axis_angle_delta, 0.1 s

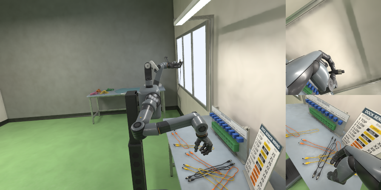R 335 -470 244, -38 17 -91, 89 34 -31, 24, tips 17 26 124, 25 67 125, 6 67 125, -14 67 121. L 378 344 746, 31 -94 15, -94 -27 20, 1, tips 16 -33 107, 25 -56 109, 6 -45 64, -14 -42 56. Base. Camera 71 -1491 849, -5 98 -22, 100 4 -9

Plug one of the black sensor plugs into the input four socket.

right position: 0.0 0.0 0.0; gripper: 2.4; thumb: 0.0 0.0 0.0; index: 0.0 0.0 0.0; ring: 0.0 0.0 0.0
left position: 0.0 0.0 0.0; gripper: 0.0; thumb: 0.2 -0.5 -0.2; index: 0.0 0.4 -0.3; middle: 0.0 0.0 0.0; ring: 0.0 0.0 0.1
base: 0.0 0.0 0.0
